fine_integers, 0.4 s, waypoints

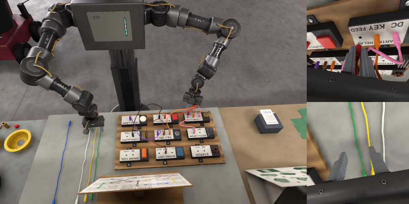R 502 -123 65, -1 0 -100, 4 -100 0, 44. L 419 431 93, 42 -19 -89, 41 91 0, 11. Base. Camera 1059 180 1032, -61 3 -79, 5 100 0
50151,-12312,6494,31378,693,-84,4438,41870,43106,9257,5621,26124,-1328,1061,0,0,0

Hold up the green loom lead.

50244,-12222,5497,31367,414,49,2438,41867,43119,9245,5621,26122,-1333,47,-2,1,-3
